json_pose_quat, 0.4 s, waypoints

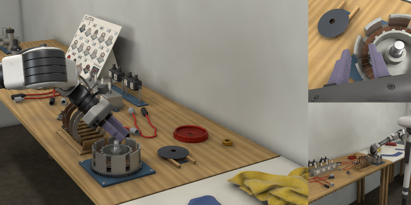R 762 78 86, 68 -35 -64, -47 -88 -2, 31. Base. Camera 541 -1226 648, 22 92 -33, 97 -23 1
{"arm": {"position": [0.762, 0.078, 0.086], "rotation": [0.096, 0.878, -0.224, 0.412], "gripper": 0.031}, "base": [0.000, 0.000, 0.000]}

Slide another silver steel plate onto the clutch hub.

{"arm": {"position": [0.738, 0.092, 0.114], "rotation": [0.017, 0.903, -0.299, 0.307]}}
